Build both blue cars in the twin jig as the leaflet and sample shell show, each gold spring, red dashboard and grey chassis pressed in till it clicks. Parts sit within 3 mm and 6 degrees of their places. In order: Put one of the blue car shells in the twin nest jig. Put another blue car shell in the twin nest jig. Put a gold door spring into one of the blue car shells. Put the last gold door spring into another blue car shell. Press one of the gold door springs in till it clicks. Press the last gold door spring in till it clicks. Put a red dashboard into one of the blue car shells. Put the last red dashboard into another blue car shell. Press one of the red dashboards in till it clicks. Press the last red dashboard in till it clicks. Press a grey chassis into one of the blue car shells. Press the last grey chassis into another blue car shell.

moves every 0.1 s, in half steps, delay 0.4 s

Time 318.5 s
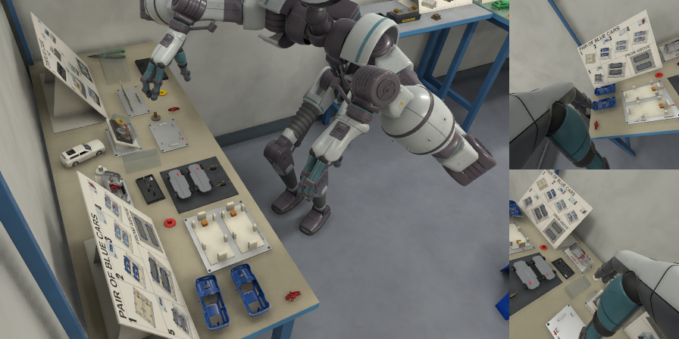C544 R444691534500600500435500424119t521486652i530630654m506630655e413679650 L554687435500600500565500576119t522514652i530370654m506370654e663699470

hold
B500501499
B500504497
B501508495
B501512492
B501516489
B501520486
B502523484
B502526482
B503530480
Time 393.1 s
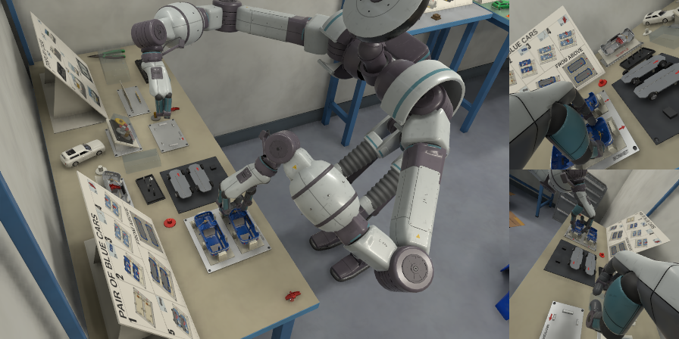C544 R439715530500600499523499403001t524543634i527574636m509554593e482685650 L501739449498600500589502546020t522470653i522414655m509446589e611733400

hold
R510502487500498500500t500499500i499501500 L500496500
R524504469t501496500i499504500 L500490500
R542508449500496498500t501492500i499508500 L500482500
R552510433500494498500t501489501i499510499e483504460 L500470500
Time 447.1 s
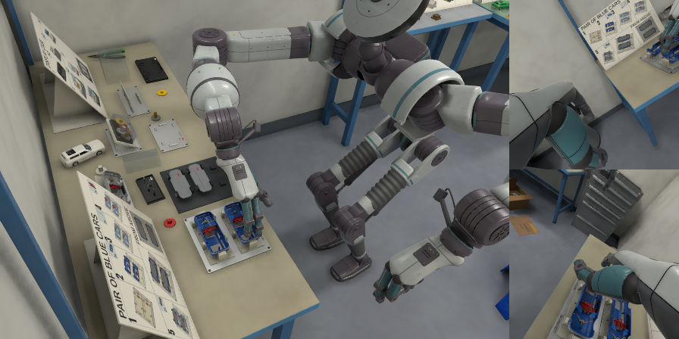C544 R505730445495599509541511410042t589603609i532668629m505663648e473680572 L593709371500600500590500544040t521484653i521401655m509446592e719636427

Rt470449512i493407519m502387457
Rt460447497i499429502m503426443
Rt469462495i501465495
Rt481479494i501489497m501496488
Rt490494495i500499500m500499493
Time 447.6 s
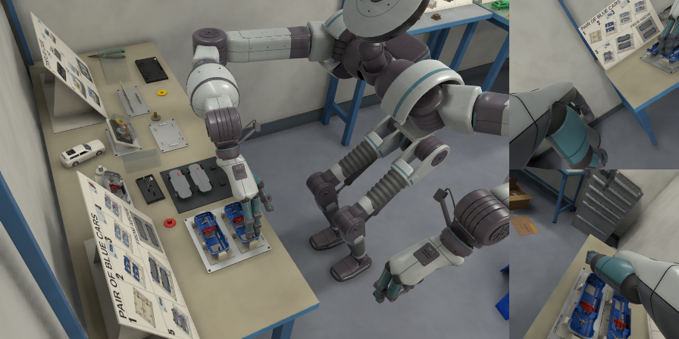C544 R505730445495599510541511410000t573610604i527632652m505628655e473680572 L593709371500600500590500544040t521484653i521401655m509446592e719636427

Rt495499496m500500494
R498502500496500497500t498500498
R496504500489500493500t498500498
R492508503482500488500t498500498i500499500
R491512505478498485500t499501498i500499500
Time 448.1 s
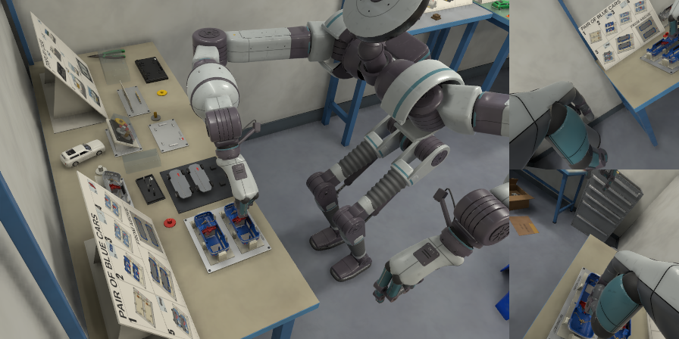C544 R505730445495599509541511410000t533554604i526562654m508554598e473680572 L593709371500600500590500544040t521484653i521401655m509446592e719636427

R491516505474498483500t499501498
R490516503472498481500
R490516503472498481500e504568550
R490514503476498483500
R492510503482498488500
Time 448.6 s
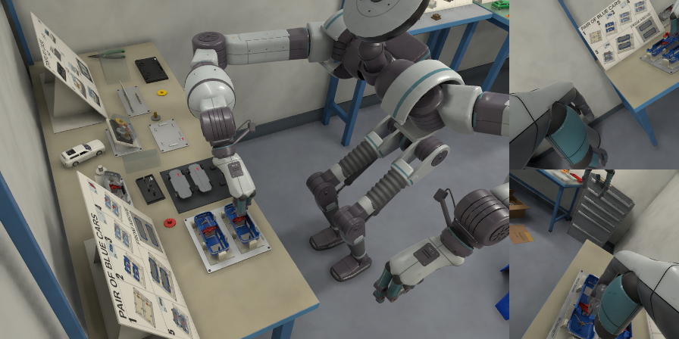C544 R504731445503600499542498409000t531554601i526561654m508555593e472687579 L593709371500600500590500544040t521484653i521401655m509446592e719636427

R496508502487498492500
hold
hold
hold
hold
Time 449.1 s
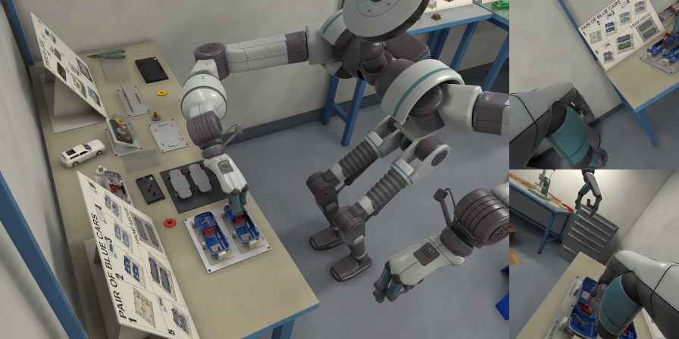C544 R502734445516596477542473413000t530555600i526560654m508555593e473703590 L593709371500600500590500544040t521484653i521401655m509446592e719636427

R498512500
R498520500
R500522500
R500516500
R500512500
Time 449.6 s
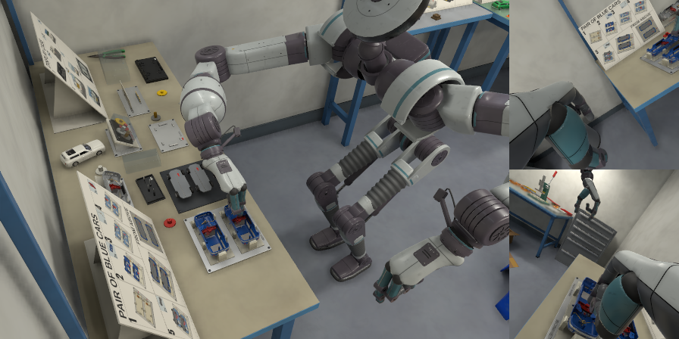C544 R502735445518595475542469414000t530555600i526560654m508555593e473705591 L593709371500600500590500544040t521484653i521401655m509446592e719636427

R500512500
R500516500
R500520500
R500522500
R500524500
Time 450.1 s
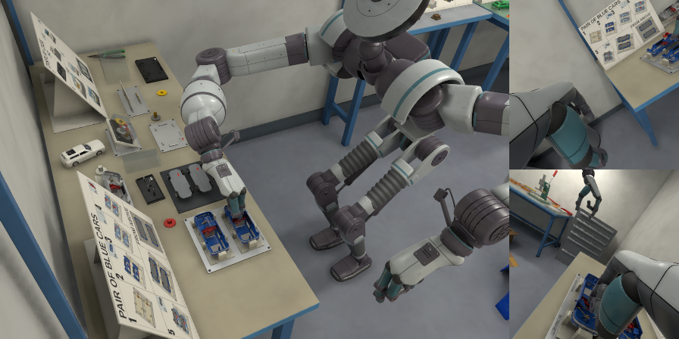C544 R502738445518595474542469415000t530555600i526560654m508555593e474708591 L593709371500600500590500544040t521484653i521401655m509446592e719636427

R500526500502500500500
Ri500498499
hold
Ri501497499
hold
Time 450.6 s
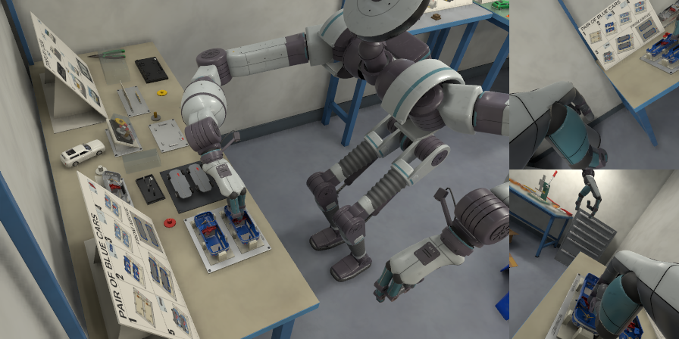C544 R502739445518595473541468415000t530555600i526561654m508555593e474709591 L593708372500600500590500544040t521484653i521401655m509446592e719636426

hold
R500530500i500496499
R500532500
R500528500
Ri500498499
hold
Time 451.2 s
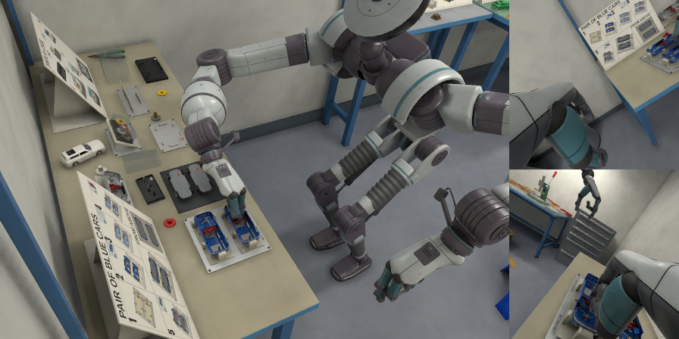C544 R502739445519595473541468415000t530555600i526561654m508555593e474709591 L593708372500600500590500544040t521484653i521401655m509446592e719636426

hold
R500520500i500499500
R500514500e498496500
R500506500e498492500
R498500500e498492500
R500494500
R500488500
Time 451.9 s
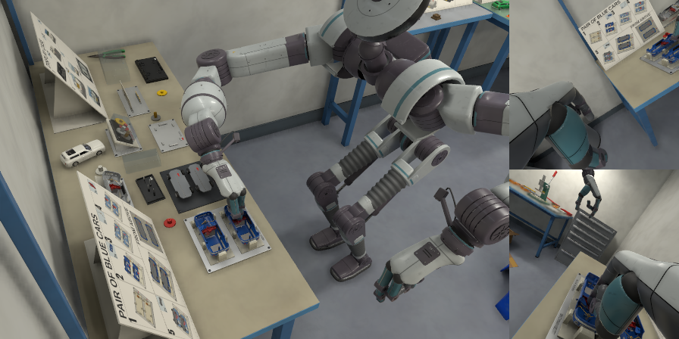C544 R502739445519595474541468415000t530554600i526559653m508555593e474709591 L593708372500600500590500544040t521484653i521401655m509446592e719636427

R500480500
R500478500
R500486500i500501500
hold
hold
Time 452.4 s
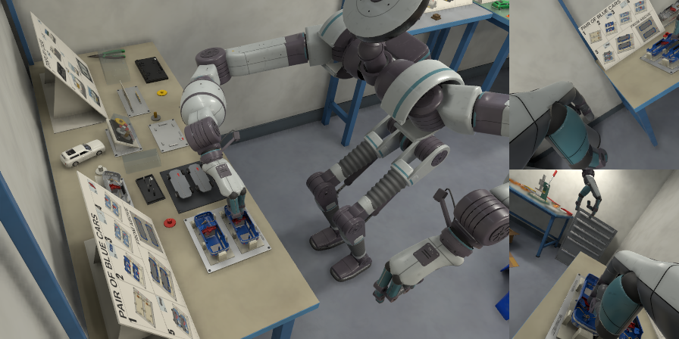C544 R502738445518595474541469414000t530554600i526559654m508555593e474707591 L593709371500600500590500544040t521484653i521401655m509446592e719636427

R498486498
R489472495
R461472479e499486476
R431490462500498500500e503494459
R412502454e506500447
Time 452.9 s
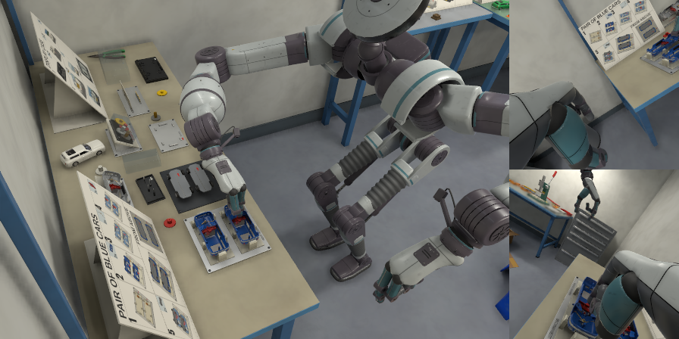C544 R502735445518595475542469414000t530554600i526560654m508555593e473706591 L593709371500600500590500544040t521484653i521401655m509446592e719636427

R414510454500498500500e507504445
R440518467
R468522484
R487516496
hold
